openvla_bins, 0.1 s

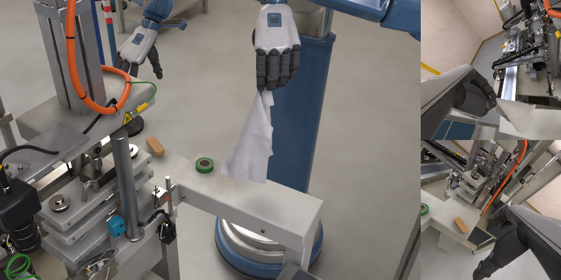R -232 -193 1658, 1 78 63, -60 51 -62, 136, tips 21 -15 175, 30 148 177, 6 149 178, -18 150 173, -40 147 146. L 139 -151 1239, 1 80 60, 1 -60 80, 0, tips 22 -62 174, 29 -79 178, 6 -75 177, -18 -72 173, -40 -75 155. Camera 1087, -1 -78 -63

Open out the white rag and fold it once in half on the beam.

128 128 128 128 128 128 255 128 128 128 128 128 128 128 128 128 128 128 128 128 128 128 128 128 128 128 128 128 0 128 128 128 128 128 128 128 128 128 128 128 128 128 128 128
